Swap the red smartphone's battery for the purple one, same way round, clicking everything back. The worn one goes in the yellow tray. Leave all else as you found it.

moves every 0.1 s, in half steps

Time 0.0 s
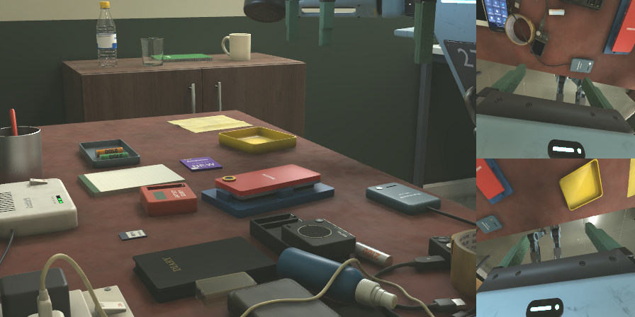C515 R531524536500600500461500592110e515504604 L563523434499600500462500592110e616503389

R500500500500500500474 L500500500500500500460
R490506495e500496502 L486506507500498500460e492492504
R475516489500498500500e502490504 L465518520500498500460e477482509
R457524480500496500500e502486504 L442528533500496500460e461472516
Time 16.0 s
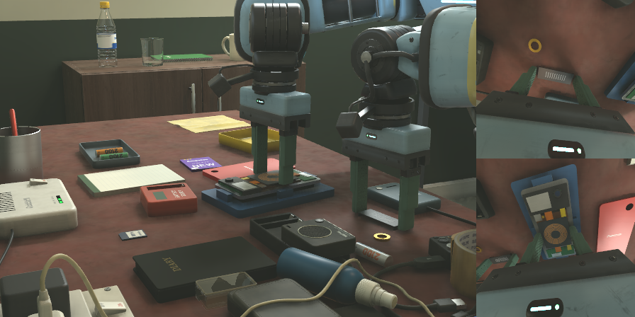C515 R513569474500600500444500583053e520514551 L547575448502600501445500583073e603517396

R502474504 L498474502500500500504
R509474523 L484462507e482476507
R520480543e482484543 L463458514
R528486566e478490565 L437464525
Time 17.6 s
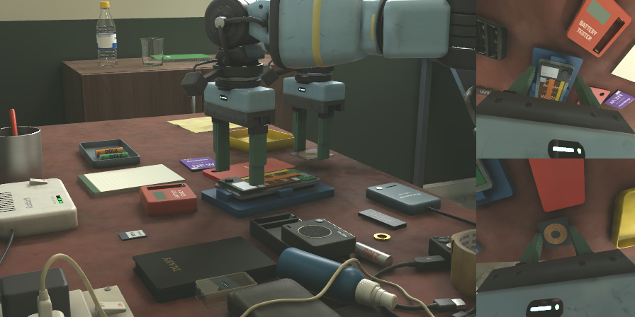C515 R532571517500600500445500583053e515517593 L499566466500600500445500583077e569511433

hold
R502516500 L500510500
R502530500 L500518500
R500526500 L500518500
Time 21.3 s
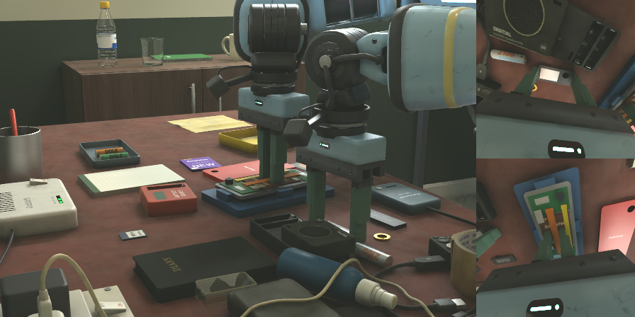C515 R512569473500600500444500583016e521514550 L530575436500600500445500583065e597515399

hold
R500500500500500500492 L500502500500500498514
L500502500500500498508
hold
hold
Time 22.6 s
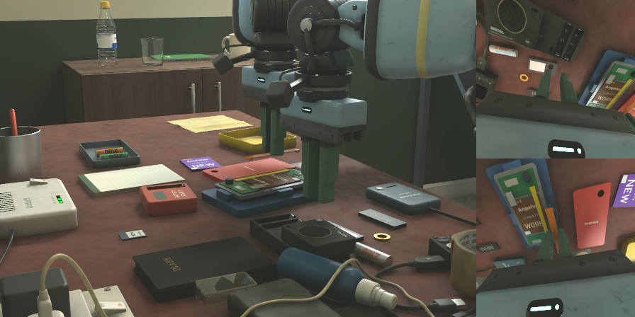C515 R513563490499600500444500583011e515512567 L524565442499600499445500583019e591511404

R511500593 L455488546498500504500e456488540
R511502593 L455492548
R511504593e501498592 L455494548498500504500
R509506593e507496593 L455500548
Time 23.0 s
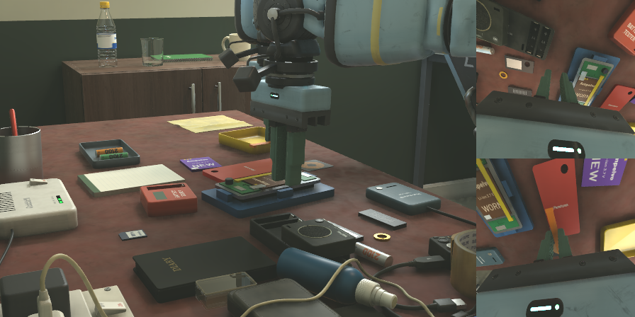C515 R515563510500600499445500583011e514512588 L514563453497600497445500583019e581510413

R509508589e511498587 L457504546498500504500
R508514581 L462508542
R507516562 L470510532
R504516540 L481512521500500502500
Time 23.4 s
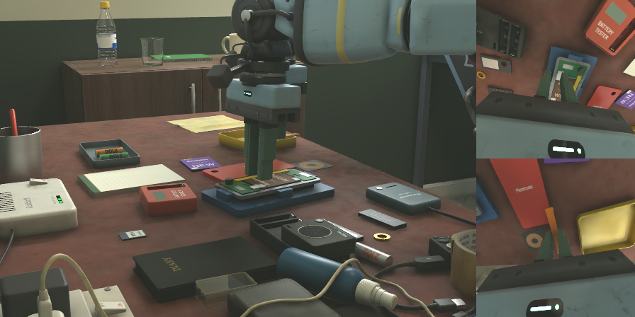C515 R517566528500600499445500583011e516513605 L505564462495600496445500583019e574510423

R503514522 L489510509
L496506502
hold
hold
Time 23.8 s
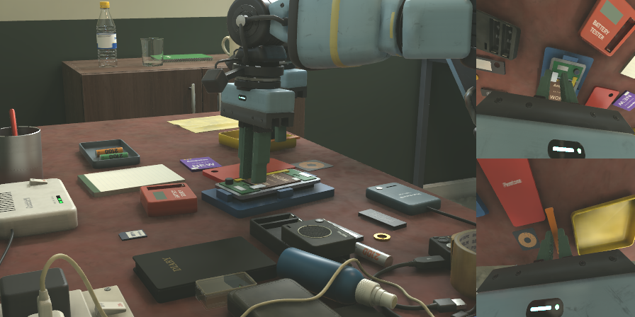C515 R517568530500600500445500583011e517513608 L504566463494600496445500583019e573511425

hold
R498520500 L500508500
R498536500500502500500 L500514500
R500536500 L500514500
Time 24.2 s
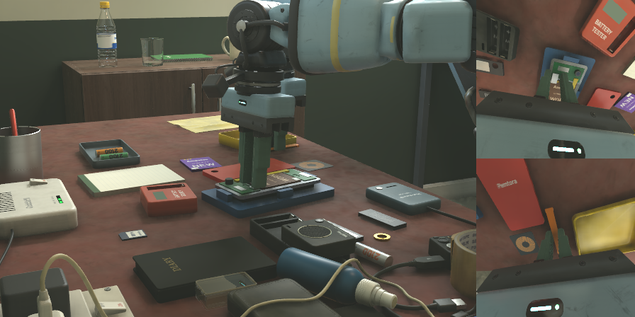C515 R517572530500600500446500584011e518515608 L504568463494600496445500583019e573512425

R502524500 L500508500
R502516500 L500506500
R500510500 L500504500
hold
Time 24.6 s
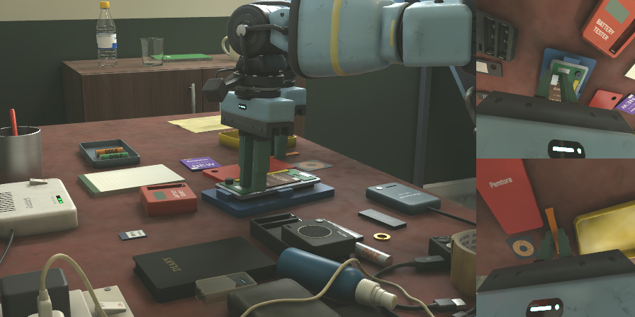C515 R517575530500600500446500584011e518517608 L504569463494600496445500583019e573513425

hold
R500502500500500500514 L500502500500500500489
R500502500500500500508
hold
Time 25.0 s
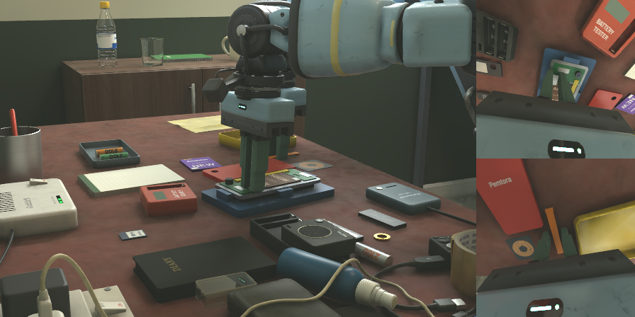C515 R517576530500600500446500584019e518517608 L504569463494600496445500583011e573513425

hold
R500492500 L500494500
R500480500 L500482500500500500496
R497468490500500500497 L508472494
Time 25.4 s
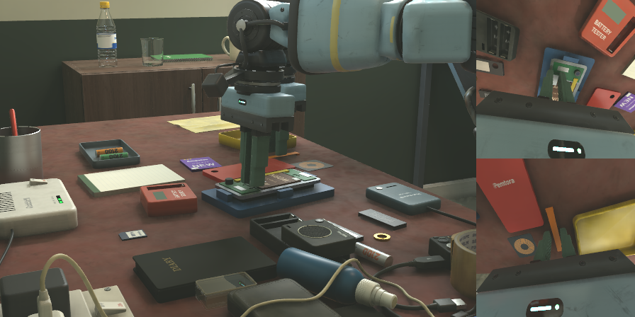C515 R517573530500600500446500584016e518517608 L504566463494600496445500583011e573512425

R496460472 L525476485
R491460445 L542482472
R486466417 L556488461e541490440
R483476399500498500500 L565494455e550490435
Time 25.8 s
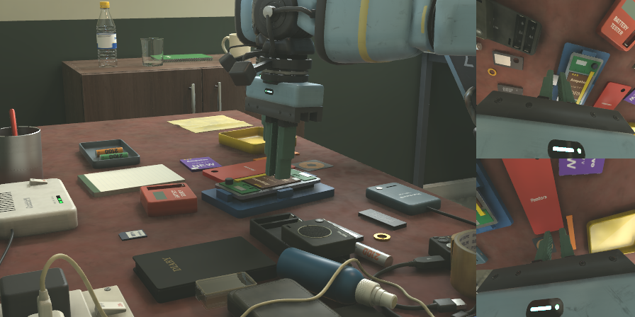C515 R515565516500600500445500584016e515514596 L514563456494600496445500583011e579510416

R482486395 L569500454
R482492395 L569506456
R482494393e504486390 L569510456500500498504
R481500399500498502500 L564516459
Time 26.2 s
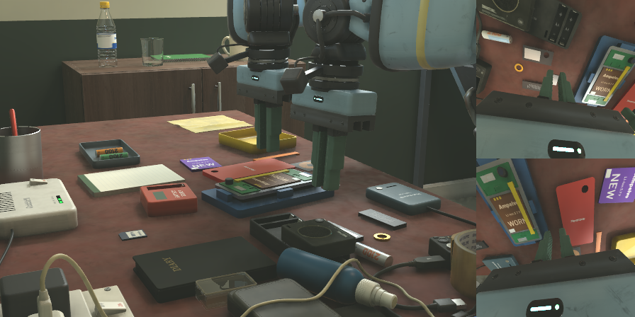C515 R511563493501600500445500583016e514512573 L529564446494600496445500583012e592510403

R483506409 L556522463
R486512425 L542526472
R491514449 L523526485
R493514474 L510518495
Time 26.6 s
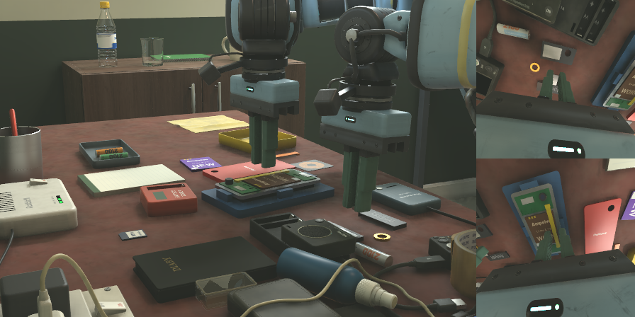C515 R509565478501600500444500583016e518512556 L537570441495600496445500583011e601513396

R497508490 L502508498
hold
L500500500
hold
R500504502 L500510500500502502500
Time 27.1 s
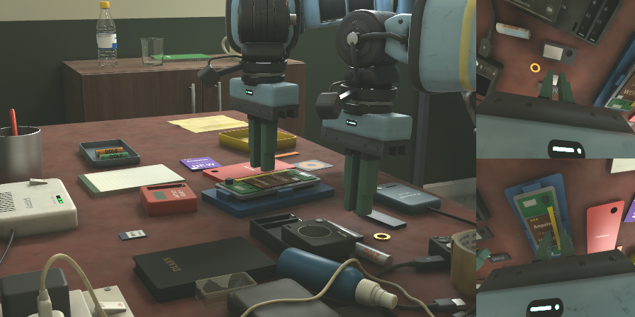C515 R509566478500600500444500583016e518512555 L537570441495600496445500583011e601513396

R500514500 L500526500498502504500
R500518500 L500530500
R500512500 L500518500500500502500
R500506500 L500508500
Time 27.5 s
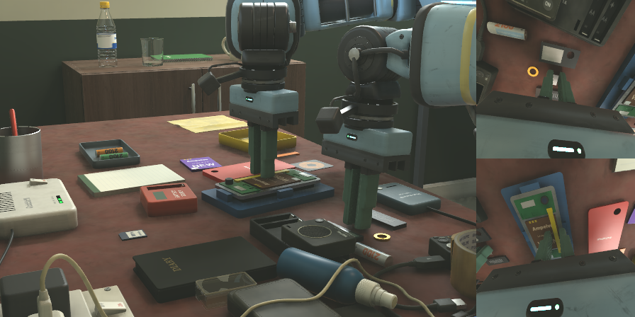C515 R509569478500600500444500583016e518513555 L537575441493600495445500584011e602516396

hold
R500502500
R498500500500500500484 L500502500500500500514
L500502500500500500508
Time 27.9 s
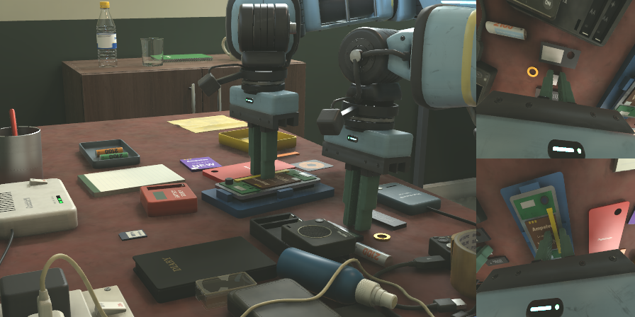C515 R509569478500600500444500583014e518514555 L537575441492600496445499584012e602516396

R500500500
hold
L500498500
R500488500 L500486500e498486500
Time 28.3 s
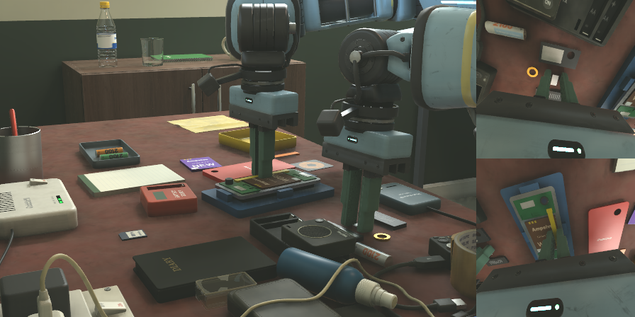C515 R509569478500600500444500583007e518514555 L537576441492600496445500584019e602516396

R498476504 L500476500
R489474525 L500482500
R479480549
R468484572 L498498500
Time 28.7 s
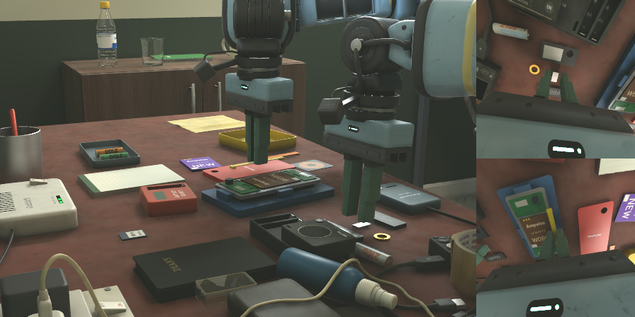C515 R506564483500600500444500583007e516511560 L537572441492600496445499584019e602514396

R461490588 L500498500
R459496596 L500496500500500498500
R459500596
R457502598 L500498500
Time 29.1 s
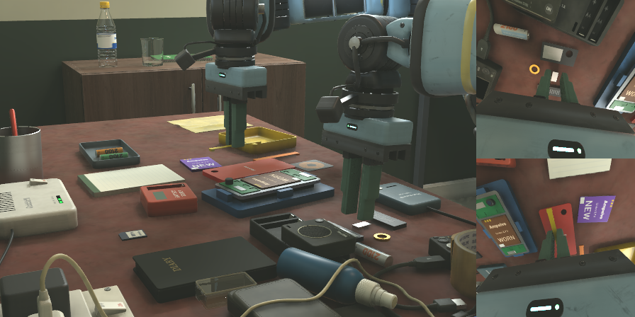C515 R497563503500600500444500583007e513510579 L537572441493600496445500584019e602513396

R457502598502502500500
R459504596 L500498500500500498500
R459506594 L500496500
R461510586
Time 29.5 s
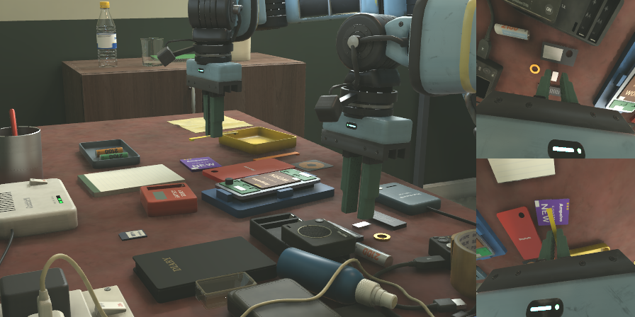C515 R488564524500600500445500583007e514511597 L537571441494600496445500584019e601513396

R466514576
R475518555
R484518533 L500498500
R493510516
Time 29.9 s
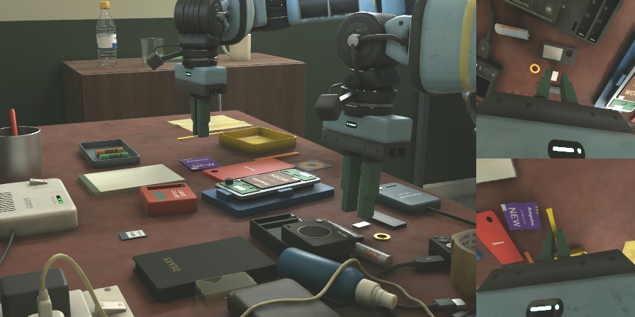C515 R482567537500600500445500583007e517512606 L537571441494600496445500584019e601513396

L500500500
R500500500
hold
R500504500 L500502500
R500520500498502500500 L500512500502498500500
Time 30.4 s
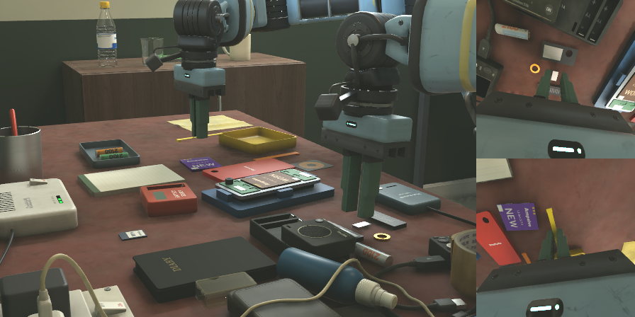C515 R482568538500600500445500583007e517512607 L537571441494600496445500584019e601513396

R500534500 L500522500
R500534500 L500522500
R500526500 L500514500
R500516500 L500510500
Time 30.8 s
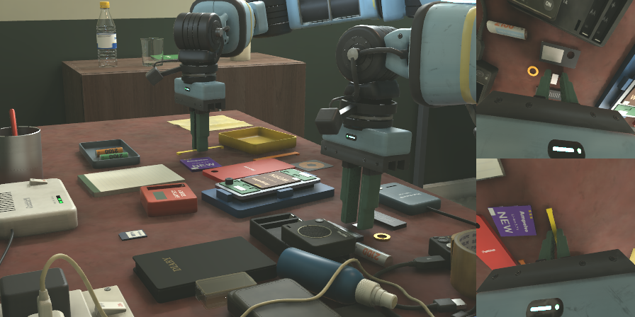C515 R482574538500600499446500584007e517515607 L537575441494600497445500583019e602515396

R500510500 L500506500
L500504500
hold
R500504500500500498515 L500502500500500498488
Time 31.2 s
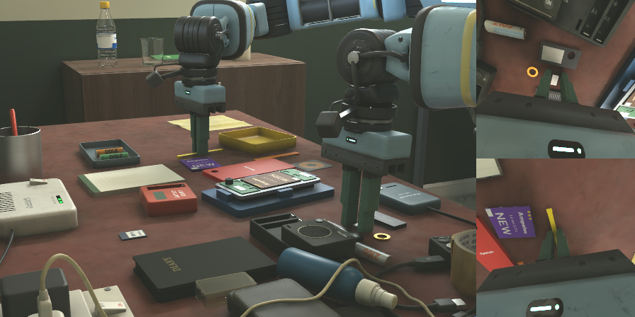C515 R482575537500600499446500584007e517515606 L537576441494600497445499583019e602516397

R500504500500500498508
hold
hold
R500492500 L500494498
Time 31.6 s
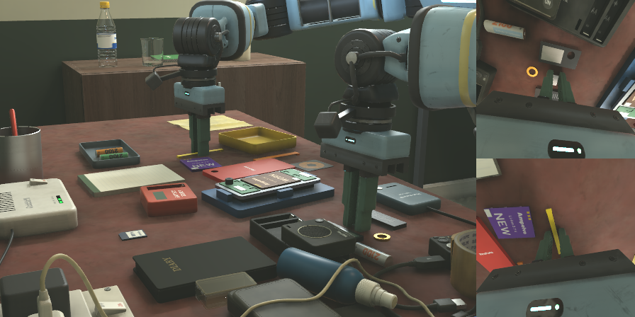C515 R482576538501600499446501584015e517516606 L537576441495600497445500583011e601516397

R500480500 L500482500
R503468490500500500540 L500474500
R511464475500500500540 L500476500
R523464451500500500540 L496476496
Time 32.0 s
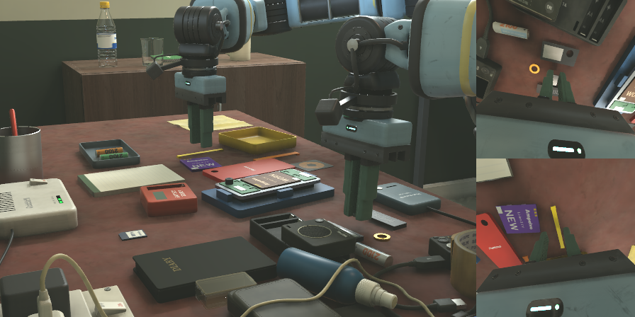C515 R483570535501600499446501584037e516513605 L537571441495600497445500583011e601514396

R532470428500500500529 L494472494
R539478414 L493472490
R541484412500498500500e488490431 L491474485
R539488412 L487478481e502482496
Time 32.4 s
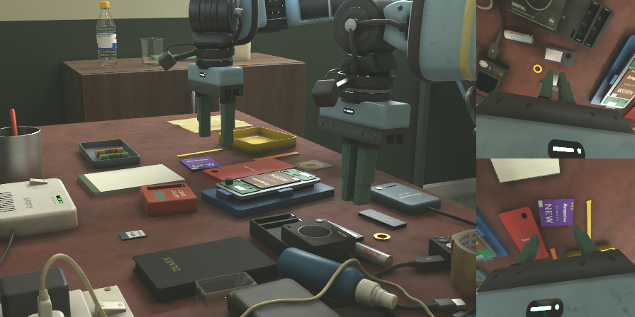C515 R491565518500600500445501583066e514512592 L536565439495600497445500583011e601511396

R539492410 L485480479
R541494410 L483486477
R541496412500500502500 L481490477498500502500
R541498410 L481492475
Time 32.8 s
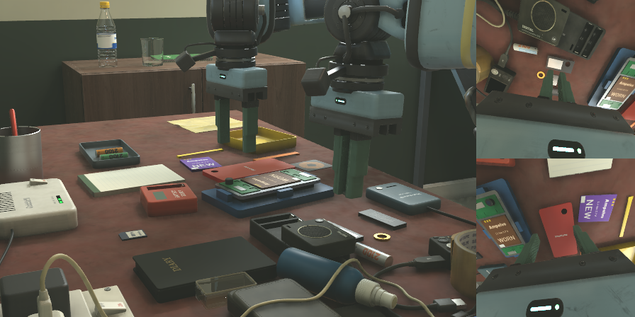C515 R500563498500600500445500583066e514511574 L532562434494600496445500583011e601509396

R541502412 L481496475
R541504414 L483500475
R536508422500498500500 L485506477
R527510439 L489508483
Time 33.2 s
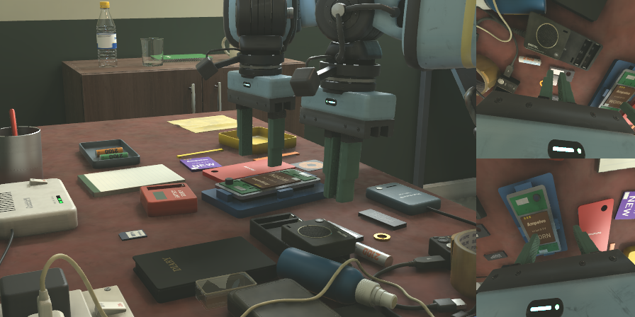C515 R509564480500600500444500583066e518511556 L529562429494600496445500583011e601509396

R518512459 L492508492
R511510477 L496506496
R505504490
hold
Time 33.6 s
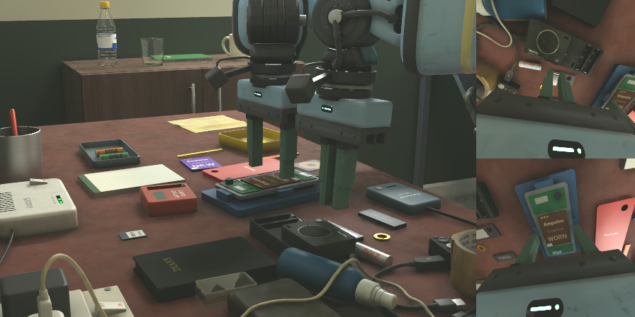C515 R512566473500600500444500583066e520512550 L527563427494600496445500583011e600509396

hold
hold
R500512500
R500522500
R500520500
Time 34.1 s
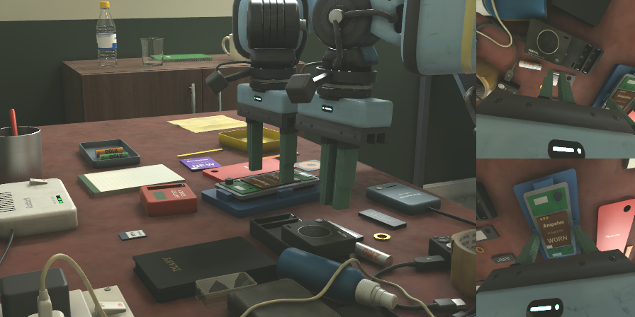C515 R512568473500600500444500583066e520513550 L528563427494600496445500583011e600509396

R500512500
hold
hold
R500502500500500500483
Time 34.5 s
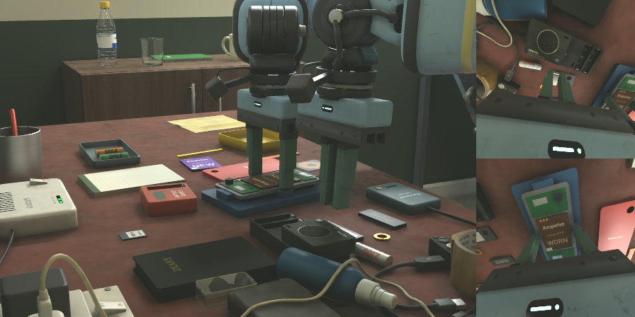C515 R512570473500600500444500583066e520514550 L528563427494600496445500583011e600509396

hold
hold
hold
R500500500
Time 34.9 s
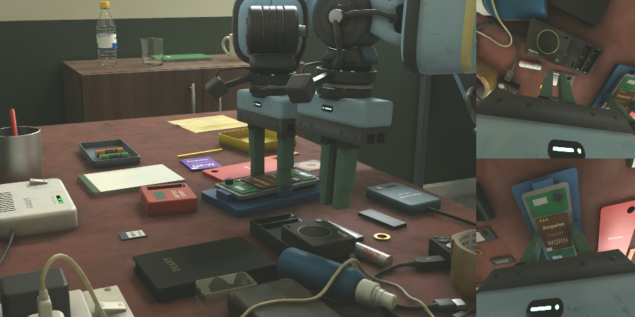C515 R512570473500600500444500583055e520514551 L528563427494600496445500583011e600509396

R500488500500500500494
R500478504
R499474526
R499480550
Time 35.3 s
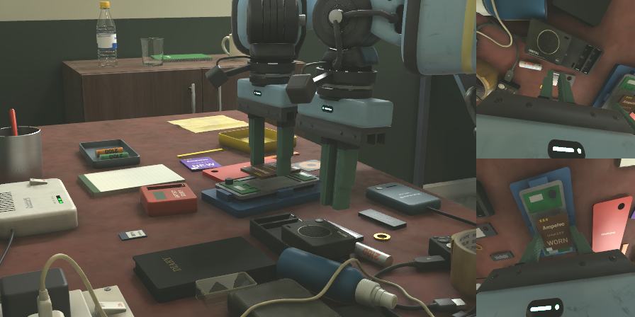C515 R512565477500600500444500583055e519512553 L528563427494600496445500583011e600509396

R498486572500498500500
R497490588
R497494598
R497496598
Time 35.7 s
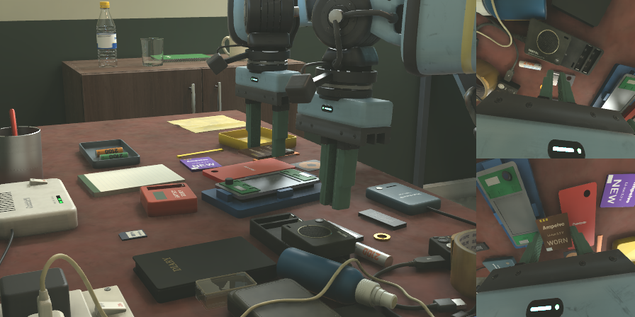C515 R511564497499600499443500583055e514512572 L528563427494600496445500583011e600509396

R499498596502498498500
R499500596
R497500598500498498500
R497500598
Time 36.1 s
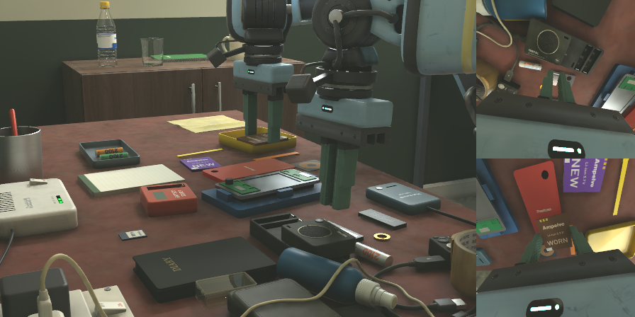C515 R510563518500600499442500582055e514512593 L528563427494600496445500583011e600509396

R497502596
R497504596502498500500
R497504598
R497506594e535490588
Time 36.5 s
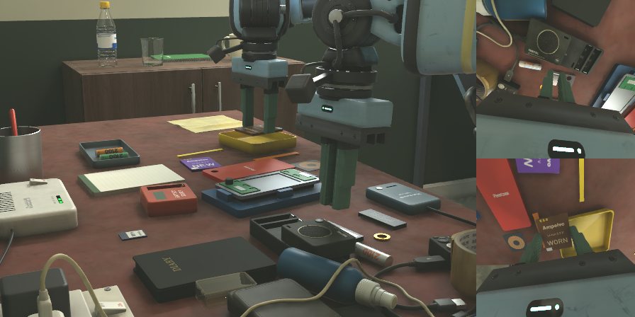C515 R509564540499600500441500581055e519512614 L528563427494600496445500583011e600509396

R497510588e538490580
R498510576500498498500e536492568
R499512556
R500512536
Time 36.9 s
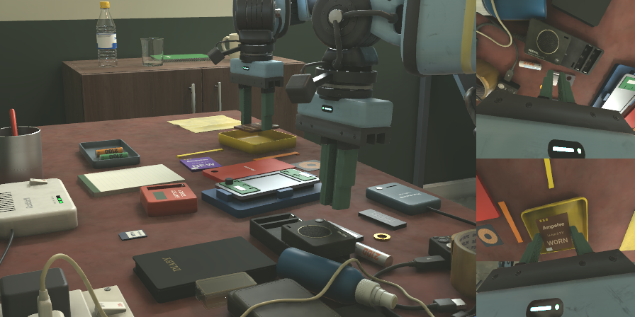C515 R508567554500600500441501581055e527510629 L528563427494600496445500583011e600510396

R499510516
hold
hold
hold
R500516498502502500500
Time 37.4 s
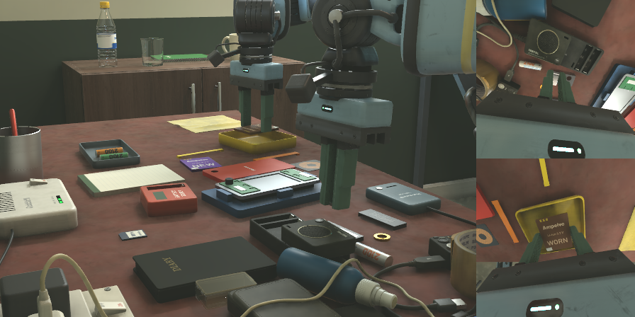C515 R508568555500600500441500581055e528511630 L528563427494600496445500583011e600510396

R500530498504502498500
R500530498
R500520498
R500514500
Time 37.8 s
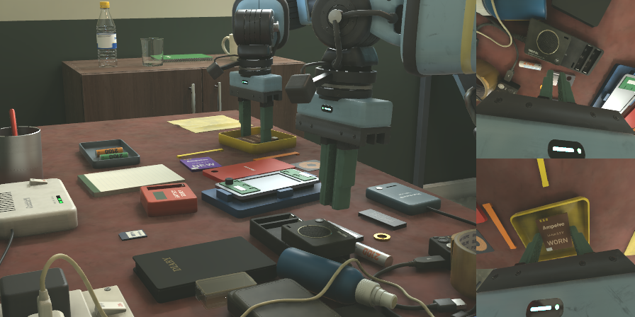C515 R508573555501600502441499581055e527513629 L527563427494600496445500583011e600510396

R502510500500500500515
R500504500500500500508
R500502500
hold
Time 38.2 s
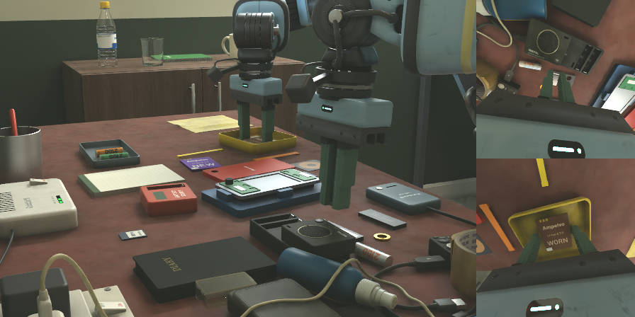C515 R508575555501600502441499581063e527513629 L528563427494600496445500583011e600510396

R500496500
R500476500
R498454498500504500507
R489458483500528500500
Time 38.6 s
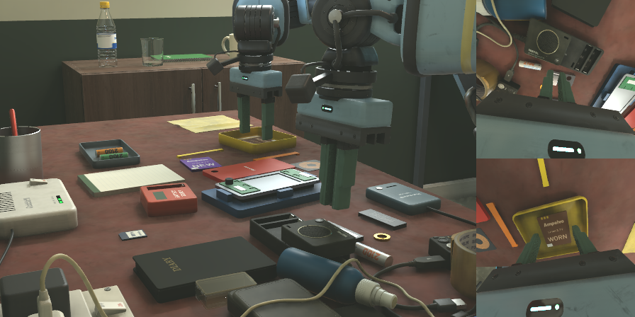C515 R508570555501600502442499582069e527512629 L528563427494600496445500583011e600510396

R476474465500554500500
R461486448500576500500
R451490435500592502500e466498434
R448496429500598502500
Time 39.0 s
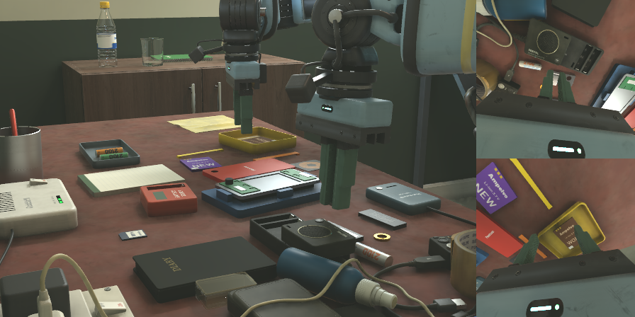C515 R501565544502600501493499600070e521512618 L528563427494600496445500583011e600509396

R448500429500598502500
R448506431500600502500
R448508433500598502500
R451514437500592504500
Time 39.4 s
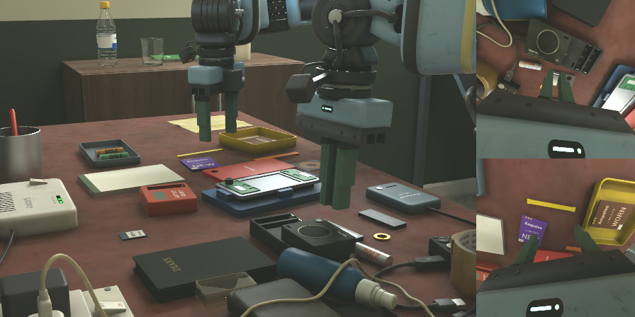C515 R489566529502600500563499577070e516513601 L528563427494600496445500583011e600509396

R459518446500580504500
R472520462500560502500
R485520479500540502500e497504476
R492514492500520502500
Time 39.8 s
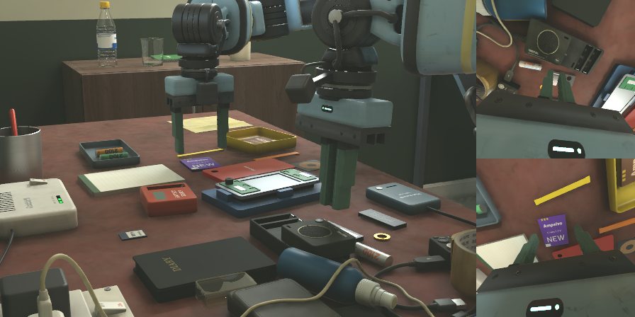C515 R483570520501600500592499540070e514515591 L527563427494600496445500583011e600510396

hold
hold
hold
R500502496500502500500
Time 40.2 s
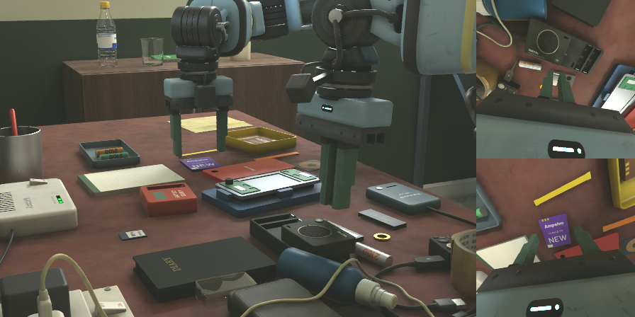C515 R483571520500600500593500537070e514515590 L528563427494600496445500583011e600510396

R501508490
R500516492
R500522498498500502500
R500518502
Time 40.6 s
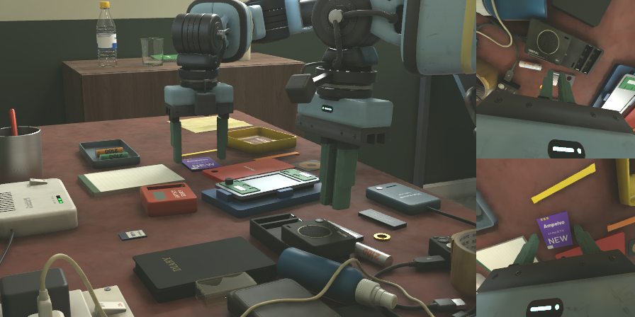C515 R483574518500600499593501536070e514517589 L528563427494600496445500583011e600510396

R500512502500500500479
hold
hold
R500500500
R500498500
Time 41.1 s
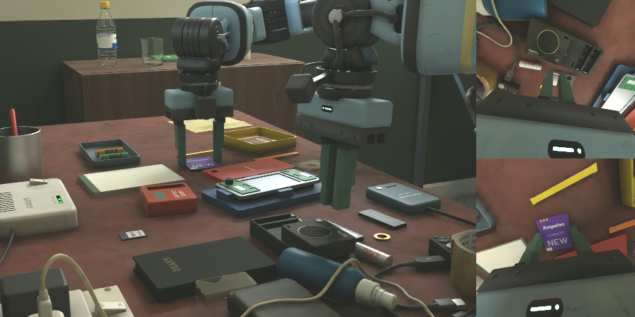C515 R483575518500600500593500536055e514518589 L528563427494600496445500583011e600510396

R500488500
R500474496500496500500
R509462482500474500500
R524458465500448500500
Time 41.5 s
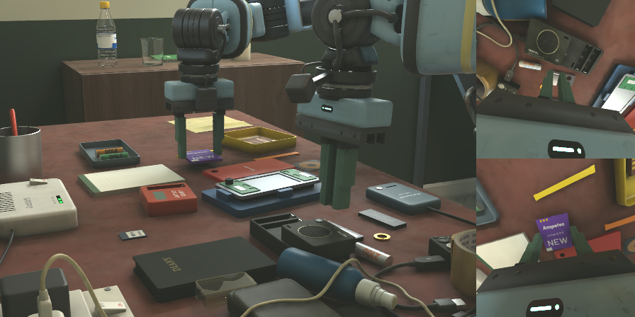C515 R483570517500600499590500544055e514515588 L528563427494600496445500583011e600510396

R539462440500424500500
R550472419502408500500
R555482411502404500500
R557488407500402500500
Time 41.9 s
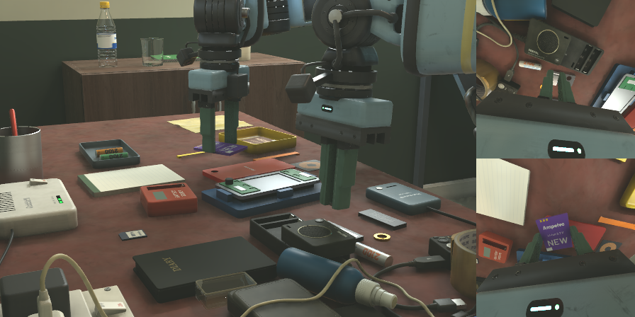C515 R494564501500600500545500589055e514512576 L528563427494600496445500583011e600510396

R559494409500402500500
R557498411500404500500
R553502417500412500500
R546508428500422500500
